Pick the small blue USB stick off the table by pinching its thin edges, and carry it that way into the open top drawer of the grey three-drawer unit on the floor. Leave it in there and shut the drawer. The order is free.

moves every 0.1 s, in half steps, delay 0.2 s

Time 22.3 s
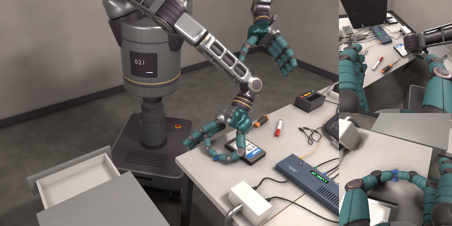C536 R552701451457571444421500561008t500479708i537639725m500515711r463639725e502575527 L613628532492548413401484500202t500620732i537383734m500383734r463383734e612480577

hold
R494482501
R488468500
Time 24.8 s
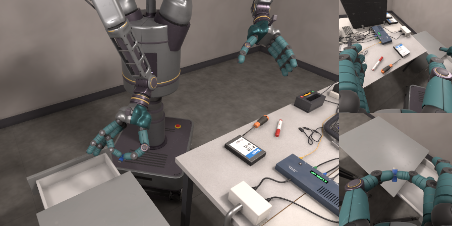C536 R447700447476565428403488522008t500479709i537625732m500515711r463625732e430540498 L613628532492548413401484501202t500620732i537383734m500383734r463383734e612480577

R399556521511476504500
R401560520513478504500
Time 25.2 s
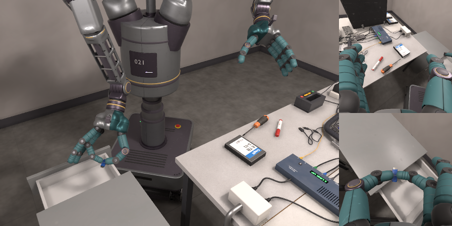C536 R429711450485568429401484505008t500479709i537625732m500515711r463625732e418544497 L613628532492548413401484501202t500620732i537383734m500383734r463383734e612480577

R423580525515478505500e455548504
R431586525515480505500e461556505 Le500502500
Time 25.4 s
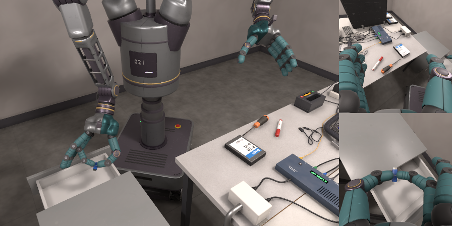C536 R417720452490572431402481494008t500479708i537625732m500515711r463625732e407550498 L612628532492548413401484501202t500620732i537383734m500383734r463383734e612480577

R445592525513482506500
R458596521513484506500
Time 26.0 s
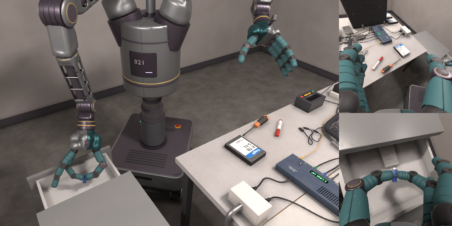C536 R402747458499579439406478473008t500479708i537625732m500515711r463625732e398568500 L612628532492548413401484501202t500620732i537383734m500383734r463383734e612480578

R500516500
hold
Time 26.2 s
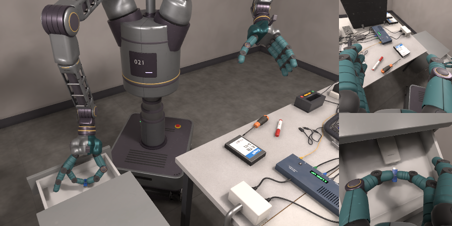C536 R402755459499579439406478473008t500479708i537625732m500515711r463625732e399575501 L613628532492548413401484500202t500620732i537383734m500383734r463383734e612480578

hold
Rt500504498m500494497
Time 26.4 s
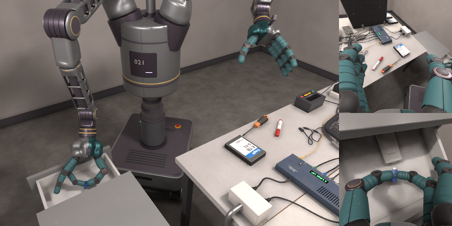C536 R402757459498579439406478474008t500479708i537625732m500515711r463625732e399578501 L613628532492548413401484500202t500620732i537383734m500383734r463383734e612480578

Rt500503499i500503499m500496498r500503499
R500498502i500507497r500507497
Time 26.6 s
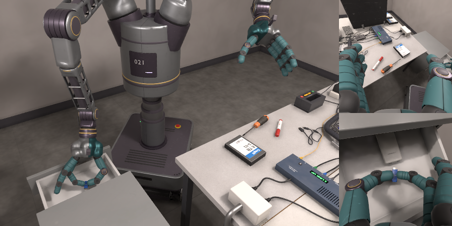C536 R402757459498579439406478474008t500479708i537625732m500515711r463625732e399578501 L613628532492548413401484500202t500620732i537383734m500383734r463383734e612480578

Ri500509496r500509496
R502500502t500503498i500508496r500508496
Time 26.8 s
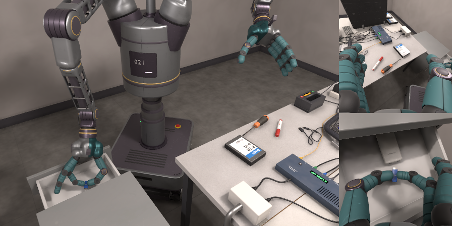C536 R402757459498580439406478474008t500479709i537625732m500515711r463625732e399578501 L613628532492548413401484500202t500620732i537383734m500383734r463383734e612480578

Ri500506497r500506497
hold
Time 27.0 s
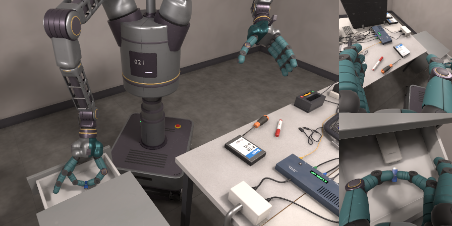C536 R402757459498580439406478474008t500479709i537631729m500515711r463631729e399578501 L613628532492548413401484500202t500620732i537383734m500383734r463383734e612480578

R498496500
Ri500502499r500502499
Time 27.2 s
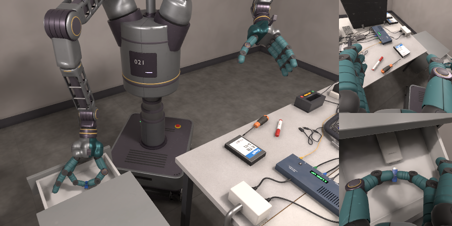C536 R402758459498580439406478474008t500479709i537636727m500515711r463636727e399578501 L613628532492548413401484500202t500620732i537383734m500383734r463383734e612480578

R498498502500500498500
R500504502503500496500
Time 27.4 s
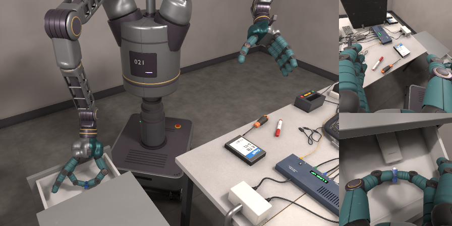C536 R402758459498580439406478474008t500479709i537636727m500515711r463636727e399578501 L613628532492548413401484500202t500620732i537383734m500383734r463383734e612480578

R500506502
R500506500501498496500
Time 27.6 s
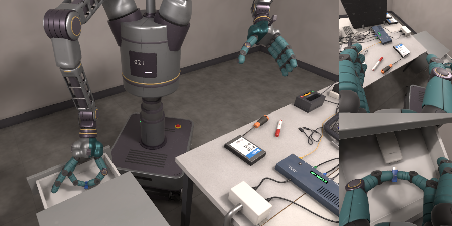C536 R402758459498580440406479474008t500479709i537637726m500515711r463637726e399578501 L613628532492548413401484500202t500620732i537383734m500383734r463383734e612480578

R500506502501498496500
R498508502
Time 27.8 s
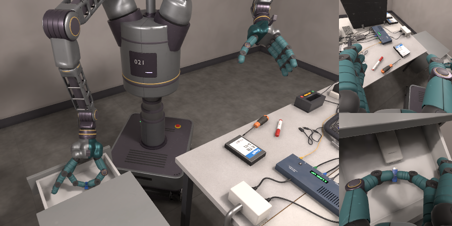C536 R402759459499580441406480474008t500479709i537637726m500515711r463637726e398579502 L613628532492548413401484500202t500620732i537383734m500383734r463383734e612480578

R500508502
R500508502
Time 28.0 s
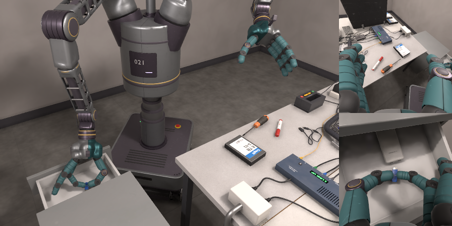C536 R402760459501581441406481473008t500479709i537637726m500515711r463637726e396579502 L613628532492548413401484501202t500620732i537383734m500383734r463383734e612480578

R500508502
R500510502
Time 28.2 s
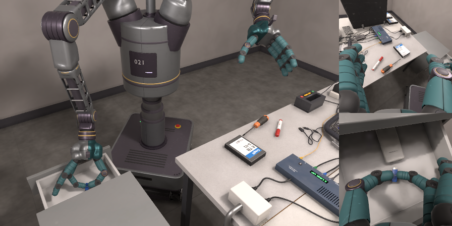C536 R403761459501581441406481473008t500479709i537637726m500515711r463637726e396580502 L613628532492548413401484500202t500620732i537383734m500383734r463383734e612480578

R498510502
R500498502
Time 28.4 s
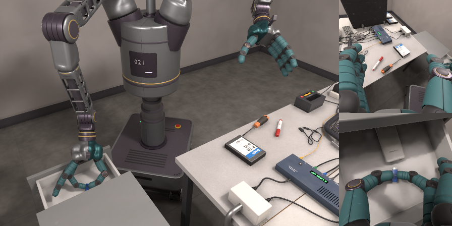C536 R403762459501581441406481473008t500479709i537637726m500515711r463637726e396582503 L613628532492548413401484500202t500620732i537383734m500383734r463383734e612480578

R498496502i500499500m500494497r500498501
Ri500497501r500496502
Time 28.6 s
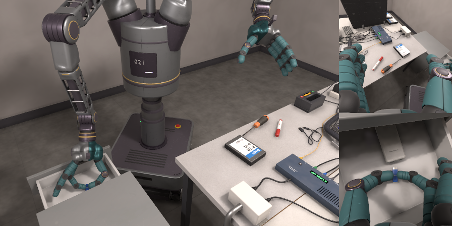C536 R403763459501580441406481473008t500480708i537637726m500516711r463638726e396583503 L613628532492548413401484500202t500620732i537383734m500383734r463383734e612480578

Ri500496502r500496502
Rr500496502
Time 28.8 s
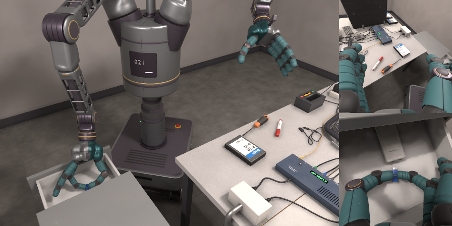C536 R402763459501581441406481473008t500480708i537636726m500516711r463637726e396582503 L613628532492548413401484500202t500620732i537383734m500383734r463383734e612480578

hold
Ri500498501r500497502
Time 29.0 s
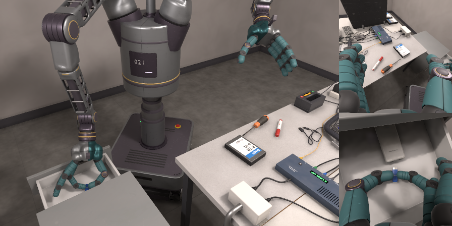C536 R402763459501581441406481473008t500479708i537634727m500515711r463636727e396582503 L613628532492548413401484500202t500620732i537383734m500383734r463383734e612480578

Rt500501499i500499500m500497498r500499501
Rt500499500i500501500m500501500r500501500
hold
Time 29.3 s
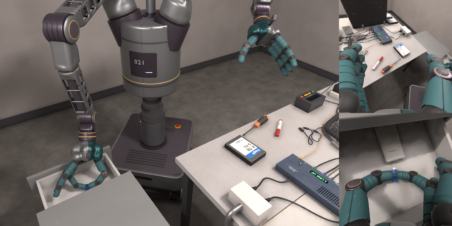C536 R402763459500581441406481473008t500479708i537632728m500515711r463635727e396582503 L613628532492548413401484500202t500620732i537383734m500383734r463383734e612480578

Rt500498500m500502500
Rt500497500m500503500
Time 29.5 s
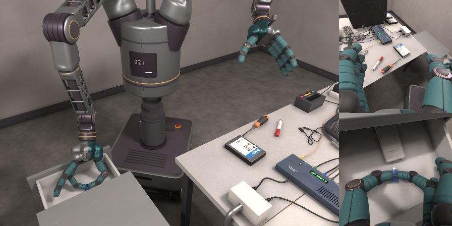C536 R402763459501581441406481473008t500479708i537634728m500515711r463636727e396582503 L613628532492548413401484500202t500620732i537383734m500383734r463383734e612480578

Rt500496500m500504500r500500499
Rt500494500i500513492m500506500r500513491
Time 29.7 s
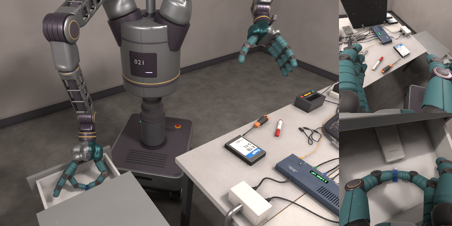C536 R402763459501581441406481473010t500478708i537634728m500517711r463636727e396582503 L613628532492548413401484500202t500620732i537383734m500383734r463383734e612480578

Ri500519487m500504500r500518488
Rt500495500i500520486r500522485
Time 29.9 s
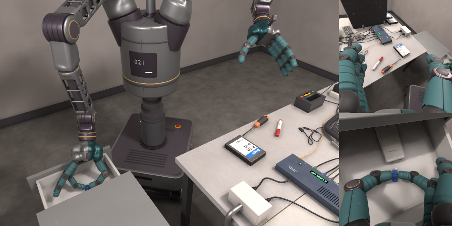C536 R402763459501581441406481473014t500476708i537635728m500519711r463636726e396582503 L613628532492548413401484500202t500620732i537383734m500383734r463383734e612480578

Ri500517487r500516488
Ri500512491
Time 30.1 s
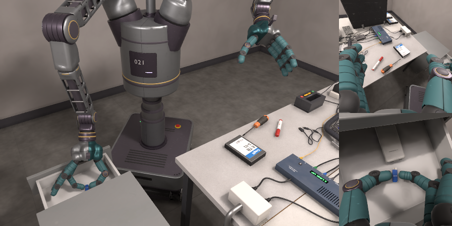C536 R402763459501581441406481473020t500474707i537648719m500522711r463650718e396582503 L613628532492548413401484500202t500620732i537383734m500383734r463383734e612480578

Rt500499501i500508494r500505496
hold
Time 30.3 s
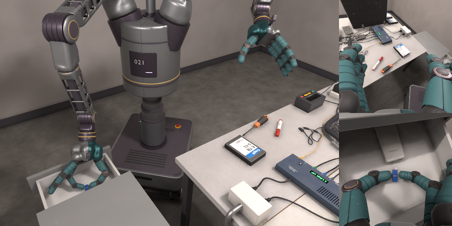C536 R402763459501581441406481473022t500472707i537658712m500522711r463660710e396582503 L613628532492548413401484500202t500620732i537383734m500383734r463383734e612480578

Ri500501499r500501499
Rt500500502
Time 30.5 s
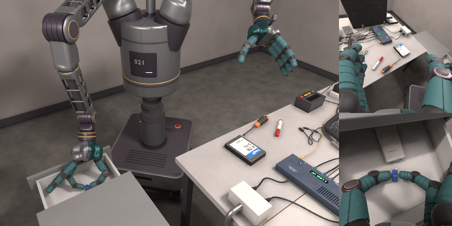C536 R402763459501581441406481473022t500472707i537663708m500522711r463664707e396582503 L613628532492548413401484500202t500620732i537383734m500383734r463383734e612480578

R497486504r500502498
R496470510500498500500t500500502i500502498r500503497
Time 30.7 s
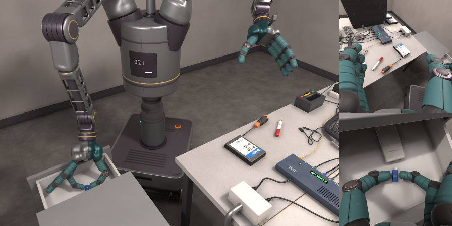C536 R402763459501581441406481473022t500472707i537663708m500522711r463662709e396582503 L613628532492548413401484500202t500620732i537383734m500383734r463383734e612480578

R493446517498496498500t500502500
R489424527496494497500t500503499r500504496
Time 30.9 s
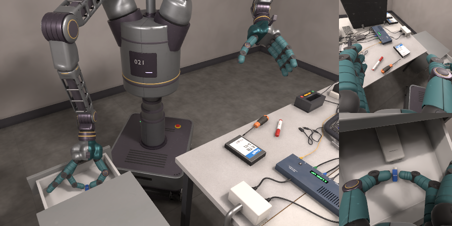C536 R402761460501581441406481473022t500472709i537662709m500522711r463661709e396581503 L613628532492548413401484500202t500620732i537383734m500383734r463383734e612480578

R485412542497488495500i500503497e459430501
R480408557497484493500e444426509
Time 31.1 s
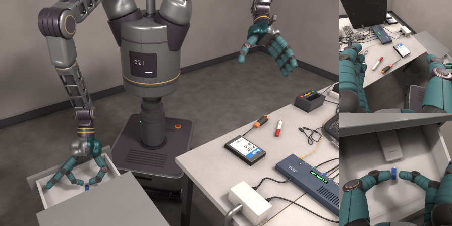C536 R402755462502580441406482472021t500473709i537662709m500522711r463661710e394577502 L613628532492548413401484501202t500620732i537383734m500383734r463383734e612481578

R473422577496480489500e419448523
R466444594494478487500i500504496e405478535
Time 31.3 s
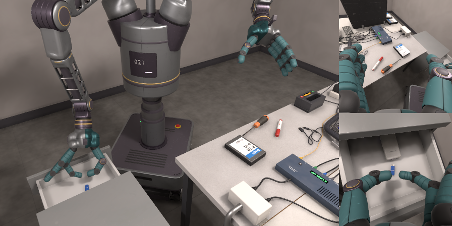C536 R400746466506580440407482467019t500474708i537661709m500522711r463661710e391569502 L613628532492548413401484501202t500620732i537383734m500383734r463383734e612481578

R464468607492474485500e402510542
R461484613492474485500
